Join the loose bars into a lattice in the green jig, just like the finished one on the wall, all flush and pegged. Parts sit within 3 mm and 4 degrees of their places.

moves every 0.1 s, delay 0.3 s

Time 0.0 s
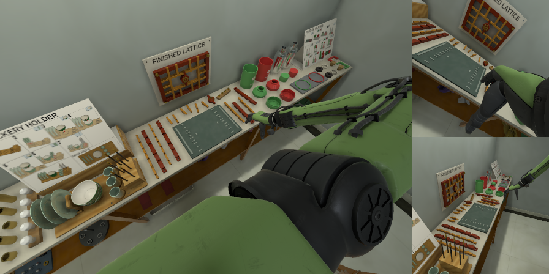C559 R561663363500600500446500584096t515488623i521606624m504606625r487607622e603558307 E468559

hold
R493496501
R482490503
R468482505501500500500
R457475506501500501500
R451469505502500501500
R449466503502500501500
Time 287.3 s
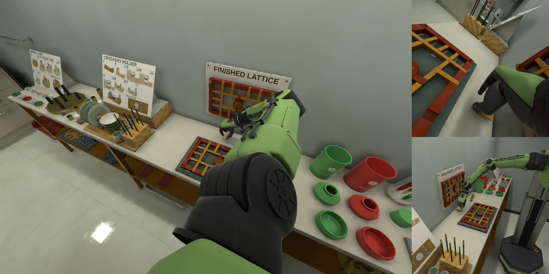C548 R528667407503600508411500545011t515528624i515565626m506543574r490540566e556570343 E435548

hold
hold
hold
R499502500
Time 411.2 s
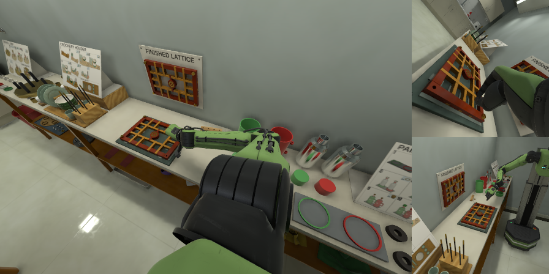C548 R456652386496588547418470549000t516541622i517553623m507543567r490535564e548600333 E435548

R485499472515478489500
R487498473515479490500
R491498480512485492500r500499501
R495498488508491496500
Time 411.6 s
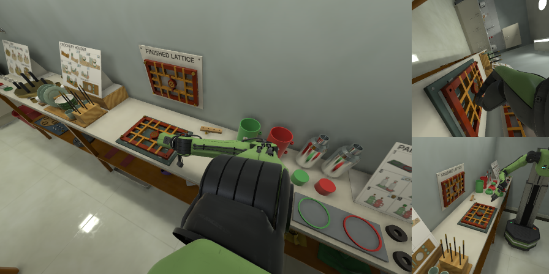C548 R449651376494577563403480515000t516541622i517553623m507543567r491534566e547607327 E435548

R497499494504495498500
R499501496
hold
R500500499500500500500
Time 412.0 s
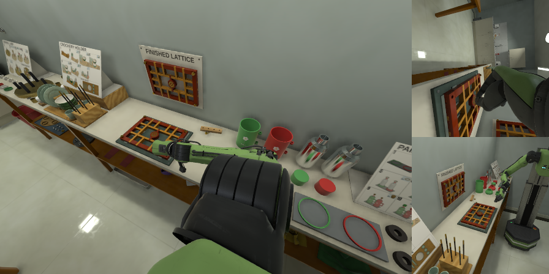C548 R445650369487567573401489493000t516541622i517553623m507543567r491533567e546612323 E435548

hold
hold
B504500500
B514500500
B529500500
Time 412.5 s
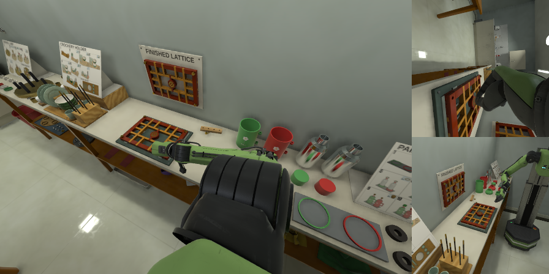C548 R445650368487567573401489492000t516541622i517553623m507543567r491533567e546612322 E435548

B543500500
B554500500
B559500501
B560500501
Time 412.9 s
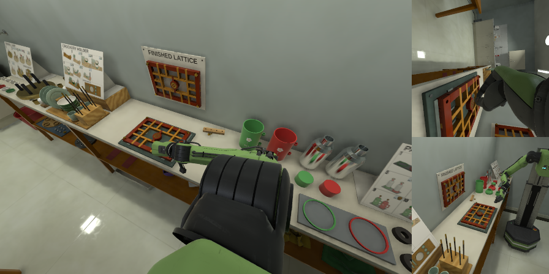C548 R444650368486567573401489492000t516541622i517553623m507543567r491533567e547612321 E435548

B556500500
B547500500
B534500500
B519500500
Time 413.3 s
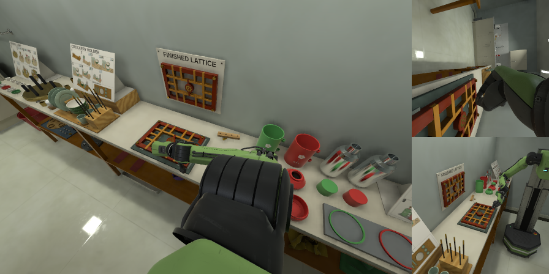C548 R445650368487567573401489492000t516541622i517553623m507543567r491533567e549612320 E435548

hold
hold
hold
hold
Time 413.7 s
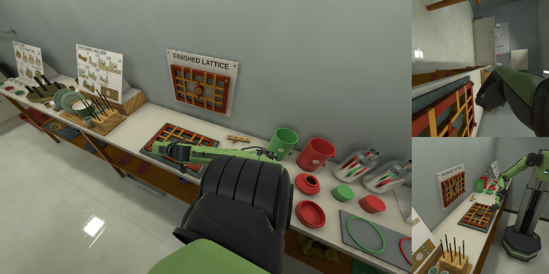C549 R445650368487567573401489492000t516541622i517553623m507543567r491533567e548612321 E435548

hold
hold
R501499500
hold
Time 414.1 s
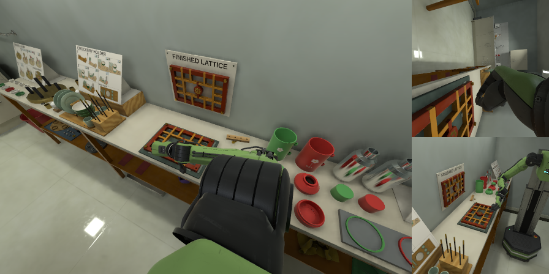C548 R445650368487567573401489492000t516541622i517553623m507543567r491533567e547612322 E435548

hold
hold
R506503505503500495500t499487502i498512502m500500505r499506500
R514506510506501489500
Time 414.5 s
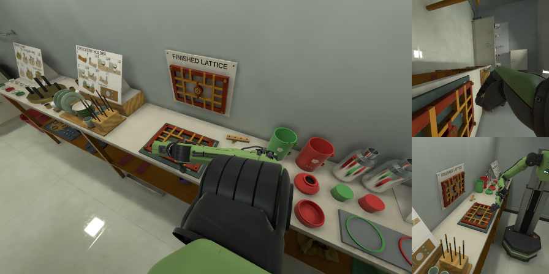C548 R445650368487567573401489492000t516541622i517553623m507543567r491533567e546612322 E435548

R522510516509502481500r500505501
R528512521511502476500m499500502r500503499
R530511522511502473500m499500502
R531508523510502472500m500500502
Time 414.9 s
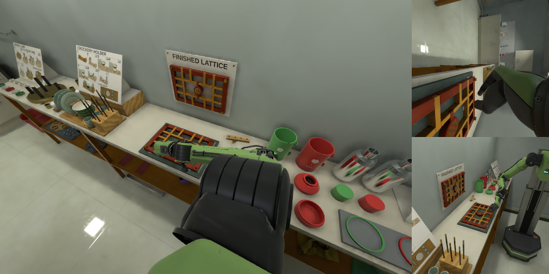C548 R449652371494564577400500492007t515531624i516564625m507543571r490538567e547611322 E435548

R530507522508502472500
R530505523506502472500m500500501
R528504522504503471500
R527503522502503471500
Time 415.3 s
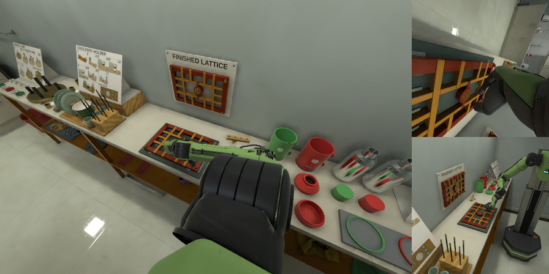C548 R463655381518548586408539498011t515528624i515565625m506543574r490540566e545612323 E435548

R525502521499503471500
R525500521497503471500
R523500521494502471500
R523499521491501472500
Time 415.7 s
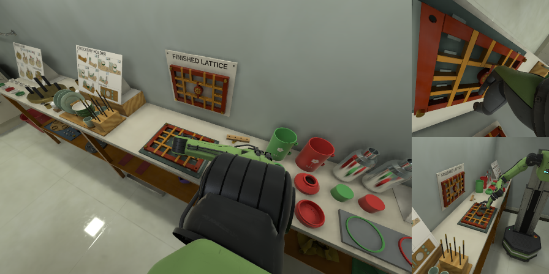C548 R475657391538532587432573503011t515528624i515566625m506543574r490540566e539614324 E435548

R522499520489501473500
R523498520487500474500
R525498521485500475500
R529497521483499476500
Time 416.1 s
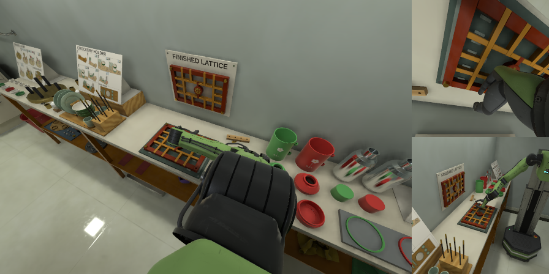C548 R485656399551522583468594496011t515528624i515566625m506543574r490540566e529615327 E435548

R532497521481499478500
R536496520480499479500
R540497517478498481500
R543498512477498483500
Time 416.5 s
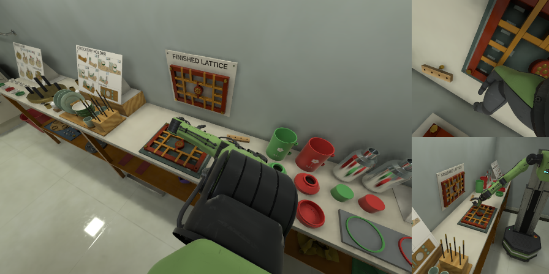C548 R497656408558521579503596473011t515528624i515566625m506543574r490540566e519613331 E435548

R544498507476498485500
R543499502474498487500
R539502495473497489500
R534504489473497491500
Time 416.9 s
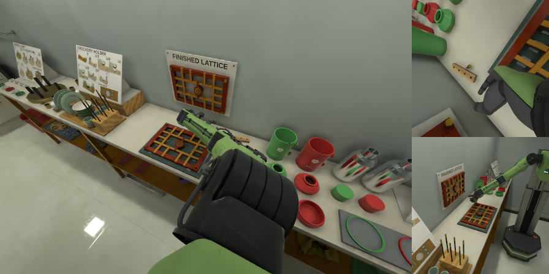C548 R514655414563529572528578444011t515528624i515566625m506543574r490540566e513607337 E435548

R527506483472497492500
R522506479472497494500
R517507475471498496500
R512507474472498497500
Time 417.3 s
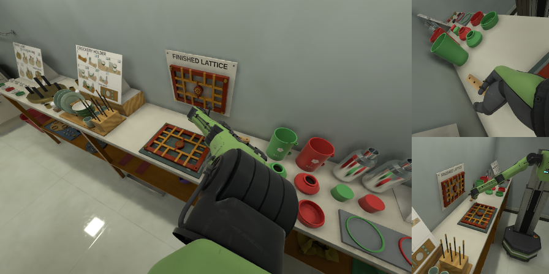C548 R530657411566545560540546421011t515528624i515566625m506543574r490540566e511602341 E435548

R506505480480499499500
R503504487488500499500
R502501493494500500500
R501501496497500500500
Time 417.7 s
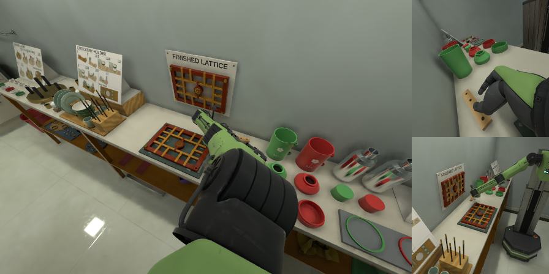C548 R537661401567562541545509411011t515528624i515566625m506543574r490540566e509601342 E435548

R500500499499500500500
hold
hold
hold
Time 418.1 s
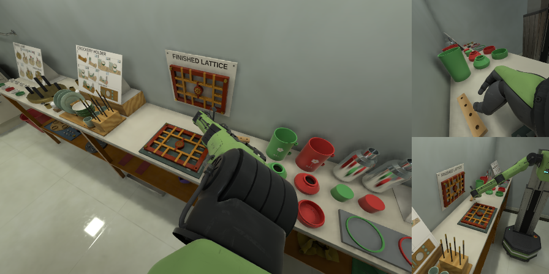C548 R537662398568565535545501411011t515528624i515566625m506543574r490540566e508601341 E435548

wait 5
R500501500
R500508500e500508500
R500516500e500517500
R500520500e500521500
R500516501e501517500
R500509500e500510500
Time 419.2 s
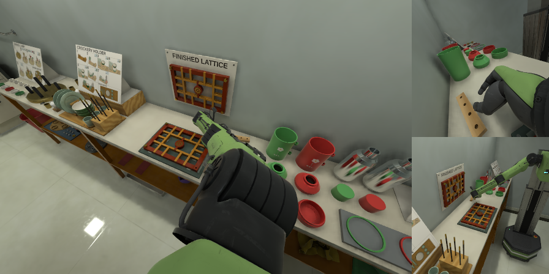C548 R537662398567565535545501411011t515528624i515566625m506543574r490540566e508600342 E435548

hold
hold
hold
hold
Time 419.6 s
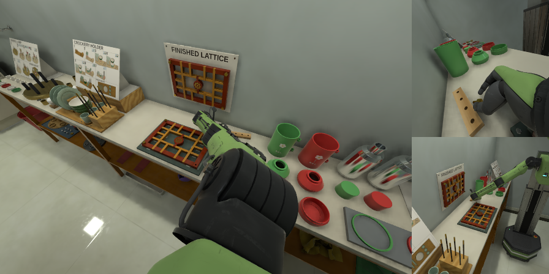C548 R537661398568565535545501411011t515528624i515566625m506543574r490540566e508601341 E435548

R500500499
R501500499
hold
R501500499500500500500
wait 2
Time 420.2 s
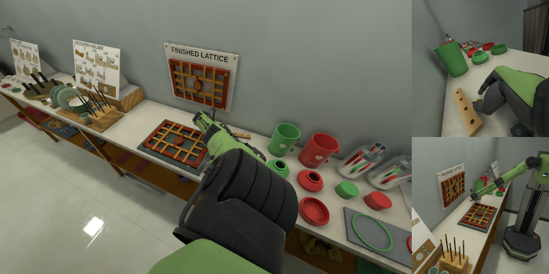C548 R538662398568565535545501411011t515528624i515566625m506543574r490540566e508602341 E435548

hold
R500504500e500505500
R500510500e500511500
R499513500e500514500
R499509500e500510500
hold
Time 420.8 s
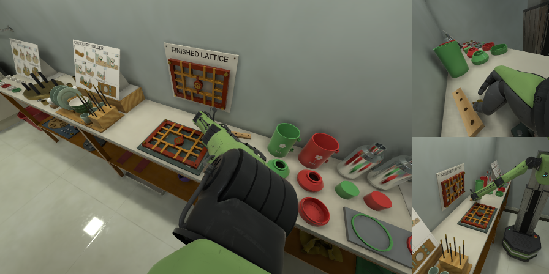C548 R538662398568565535545501411011t515528624i515566625m506543574r490540566e508602341 E435548

hold
hold
hold
hold
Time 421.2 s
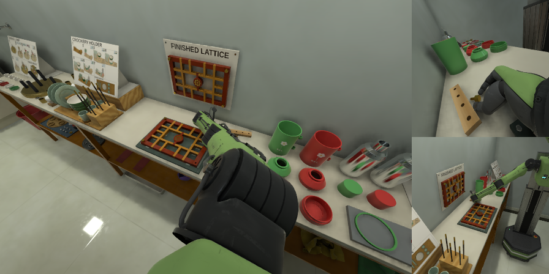C548 R538662398568565535545501411011t515529624i515566625m506543574r490540566e508602341 E435548

Rt500504500i500495500
hold
Rt500504500i500495500
Rt500504500i500495500
Ri501495500
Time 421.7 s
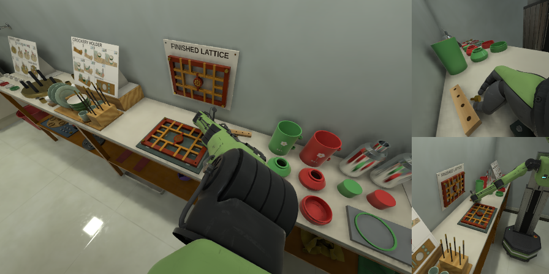C548 R538662398568565535545501411008t515530624i515563626m506543574r490540566e508602341 E435548

Ri501496498
Rt500507498i501492497m500500497r500500498
Rt501510496i501491496r500500497
Ri501492497m500500497r500500497
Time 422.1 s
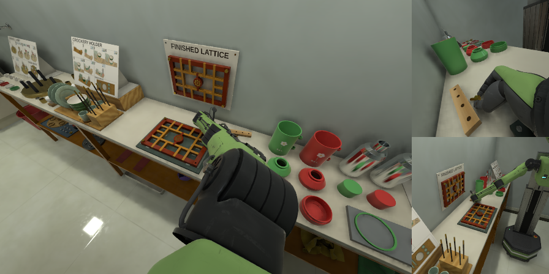C548 R538662398568565535545501411004t515533625i516560626m506543574r490540566e508602341 E435548

Rt501510497i502490497m500500497r500500497
Rm500500497r500500497
Rm500500497r500500497
Rt501507498i501494498m500500497r500499499
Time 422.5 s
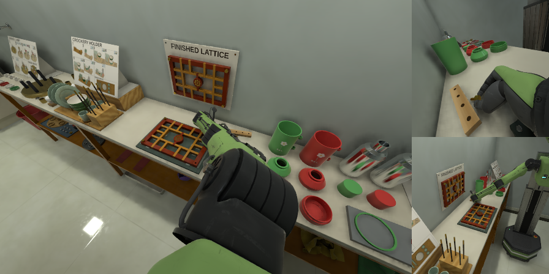C548 R538662398568565535545501411003t515533624i516559625m506544571r490540563e508602341 E435548

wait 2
Rr500499501
hold
Rr500499501
Rr500499501
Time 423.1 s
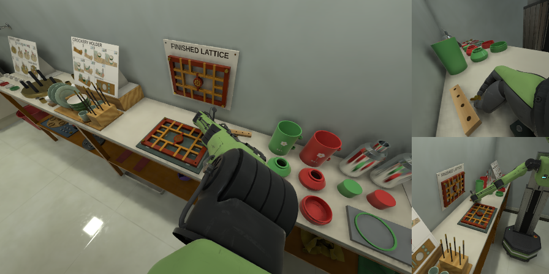C548 R538662398568565535545501411003t515533624i516559625m506544567r490539561e508602341 E435548

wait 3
R500498500
R500493500e500495500
R500486500e500486500
R500479499e500480500
R500475498e500477500
R500477499e500477500
R501483499e500482500
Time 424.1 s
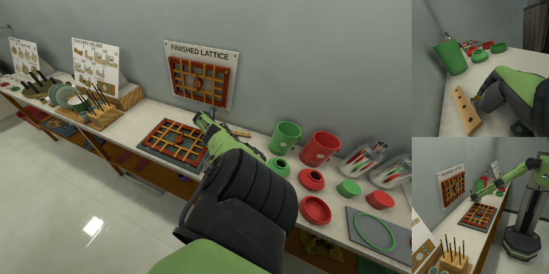C548 R538661398568565535545501411003t515533624i516559625m506544567r490538562e508601341 E435548

R500492499
hold
hold
hold
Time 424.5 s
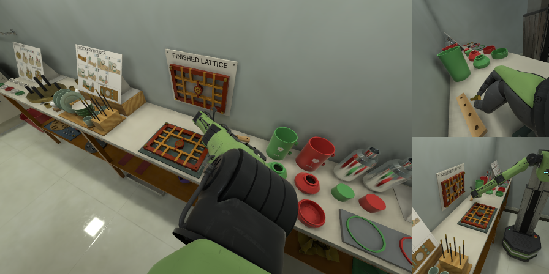C548 R538662398568565535545501411003t515533624i516559625m506544567r490538562e508602341 E435548

hold
R500498500
R500494500e500495500
R500487500e500488500
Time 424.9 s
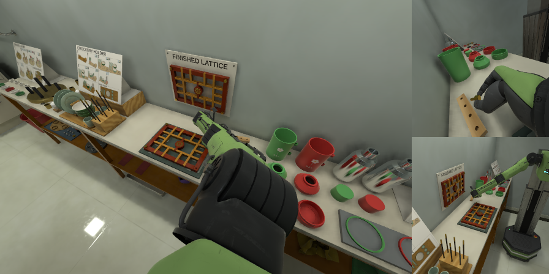C548 R538662398568565535545501411003t515533624i516559625m506544567r490538562e508602341 E435548

R500479499e500481500
R500475499e501478500
R500476499e500477500
R501482499e500481500
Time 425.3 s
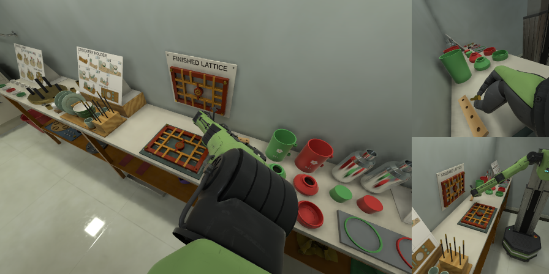C548 R538661398568565535545501411003t515533624i516559625m506544567r490538562e508603341 E435548

R500491499
hold
hold
R500499500500500500500
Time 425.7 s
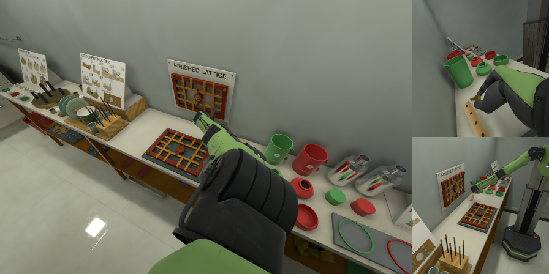C548 R538662398568565535545501411003t515533624i516559625m506544567r490538562e508602342 E435548

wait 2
R498500501503500500500
R496500503507501499500
R493501505512501499500
R492501507517502499500
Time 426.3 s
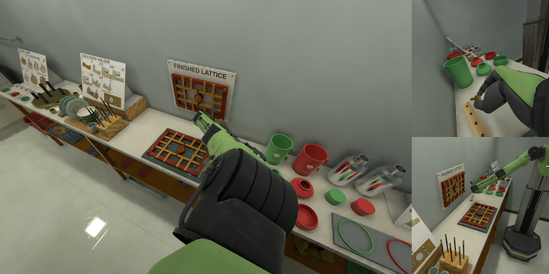C548 R538661398568565535545501411003t515533624i516559625m506544567r490538562e508602341 E435548

R490501508519503500500
R489501508519503501500
R488502507519502501500
R488502505519502502500
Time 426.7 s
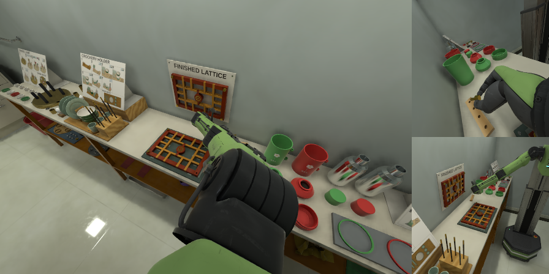C548 R535662400569557544544515411003t515533624i516559625m506544567r490538562e509603340 E435548

R488502504519503502500
R488502504519503503500
R488502504519502504500
R488502504518502505500
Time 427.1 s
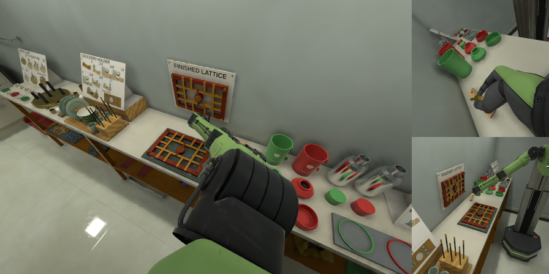C548 R531662404570545555540540417003t515533624i516559625m506544567r490538562e511605338 E435548

R487502503518502506500
R487502501518501506500
R487503500518500507500
R488503499517500508500
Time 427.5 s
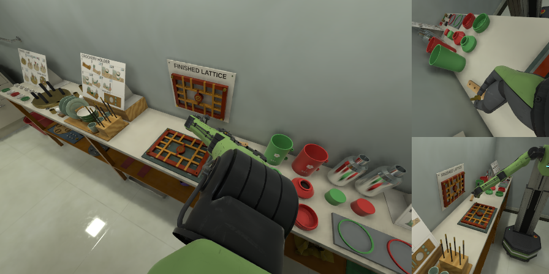C548 R526662406571532563534563430003t515533624i516559625m506544567r490538562e514608336 E435548

R488503499517499509500
R488504498517497510500
R487504496515496511500
R487504494514495511500
